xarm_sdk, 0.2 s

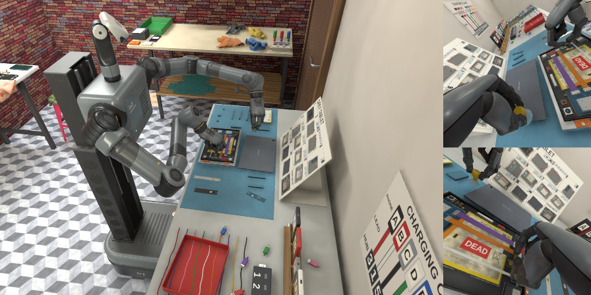R 424 76 48, 2 1 -100, 98 -19 2, 0, tips 17 36 108, 25 56 109, 6 45 63, -13 42 57. L 591 259 80, -3 -3 -100, -32 95 -2, 14, tips 17 -29 124, 25 -60 125, 6 -58 125, -14 -43 56. Base. Camera 603 -930 950, -11 75 -65, 99 14 -1
right.set_servo_cartesian([424.0, 76.2, 47.9, 178.8, -0.6, 79.3])
right.set_gripper_position(0)
right.move_thumb(17.0, 36.0, 107.7)
right.move_index(24.7, 55.6, 109.0)
right.move_middle(5.6, 45.1, 63.1)
right.move_ring(-13.5, 42.0, 56.9)
left.set_servo_cartesian([590.9, 258.9, 80.1, -178.9, -2.2, -161.7])
left.set_gripper_position(121)
left.move_thumb(17.4, -28.9, 123.6)
left.move_index(24.6, -59.6, 125.4)
left.move_middle(5.6, -58.5, 124.5)
left.move_ring(-13.6, -42.9, 55.9)
base.move(0.0, 0.0, 0.0)

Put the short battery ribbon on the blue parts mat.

right.set_servo_cartesian([422.4, 25.9, 47.0, 178.9, -0.2, 79.2])
right.move_thumb(18.4, 45.0, 103.3)
right.move_index(23.8, 47.0, 103.8)
right.move_middle(5.6, 45.1, 63.0)
right.move_ring(-13.3, 41.3, 57.7)
left.set_servo_cartesian([590.8, 259.1, 80.3, -178.9, -2.2, -161.7])
left.set_gripper_position(0)
left.move_thumb(21.4, -62.9, 109.6)
left.move_index(22.6, -36.2, 115.0)
left.move_middle(5.6, -44.8, 117.7)
left.move_ring(-13.6, -42.9, 55.8)
